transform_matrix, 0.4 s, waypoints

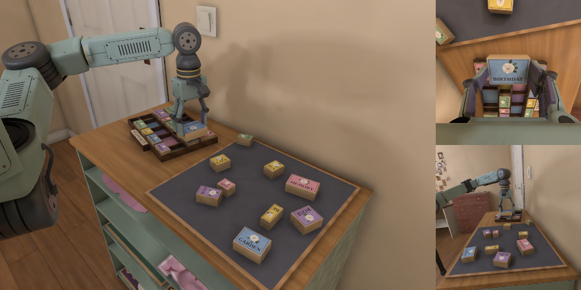R 713 8 94, -1 -1 -100, -91 41 0, 75. Base. Camera 107 -429 494, 73 42 -53, 50 -87 0
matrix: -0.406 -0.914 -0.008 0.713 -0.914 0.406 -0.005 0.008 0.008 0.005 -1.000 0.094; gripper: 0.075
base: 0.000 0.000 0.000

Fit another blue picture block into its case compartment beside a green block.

matrix: 0.184 -0.983 -0.001 0.761 -0.983 -0.184 0.000 0.051 0.000 0.001 -1.000 0.094; gripper: 0.065
